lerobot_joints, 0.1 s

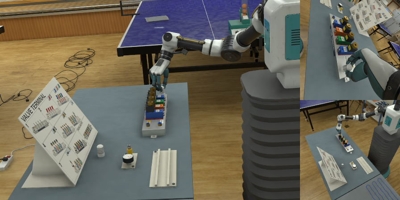R joints 28 45 71 73 -85 -63, 485 -470 79, 0 0 -100, 63 78 0, 17, tips 13 30 123, 24 62 125, 6 63 125, -10 42 56, -22 42 51. Torso joints 372. Base. Camera 370 1517 795, 8 -93 -36, -99 -6 -9
{"j1.pos": 27.8, "j2.pos": 44.8, "j3.pos": 70.9, "j4.pos": 73.1, "j5.pos": -85.2, "j6.pos": -62.9, "grip.pos": 18, "thumb_x.pos": 12.7, "thumb_y.pos": 30.3, "thumb_z.pos": 123.3, "index_x.pos": 24.1, "index_y.pos": 61.9, "index_z.pos": 125.3, "middle_x.pos": 6.4, "middle_y.pos": 62.7, "middle_z.pos": 125.0, "ring_x.pos": -10.0, "ring_y.pos": 42.1, "ring_z.pos": 56.0, "little_x.pos": -21.8, "little_y.pos": 42.1, "little_z.pos": 50.8, "t1.pos": 371.9, "forward.pos": 0.0, "left.pos": 0.0, "turn_left.pos": 0.0}

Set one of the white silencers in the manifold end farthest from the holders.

{"j1.pos": 16.0, "j2.pos": 48.3, "j3.pos": 83.8, "j4.pos": 69.0, "j5.pos": -70.1, "j6.pos": -37.4, "grip.pos": 2, "thumb_x.pos": 16.4, "thumb_y.pos": 45.3, "thumb_z.pos": 119.1, "index_x.pos": 22.6, "index_y.pos": 54.5, "index_z.pos": 123.2, "middle_x.pos": 5.8, "middle_y.pos": 55.7, "middle_z.pos": 122.2, "ring_x.pos": -10.1, "ring_y.pos": 42.3, "ring_z.pos": 55.9, "little_x.pos": -21.4, "little_y.pos": 42.1, "little_z.pos": 50.6, "t1.pos": 371.7, "forward.pos": -0.2, "left.pos": 0.0, "turn_left.pos": 0.0}
